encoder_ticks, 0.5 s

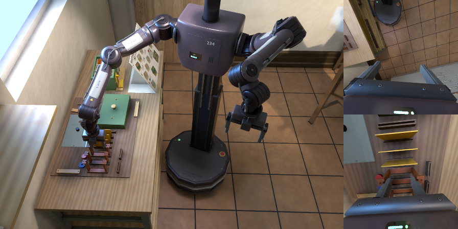R joints 76 40 -108 45 -63 10 79, 571 -416 966, 0 0 -100, -35 94 0, 54. L joints 146 23 -146 74 -84 54 117, 545 286 1405, 0 0 -100, 0 100 0, 110. Torso joints 938. Base. Camera 1208 276 2266, -59 -24 -77, -37 93 -1
2915,2499,820,2563,1332,2165,2951,54,3707,2313,392,2888,1089,2659,3385,110,938,0,0,2048

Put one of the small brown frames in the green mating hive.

2899,2483,818,2534,1344,2174,2944,70,3707,2313,392,2888,1089,2659,3385,110,938,0,0,2048
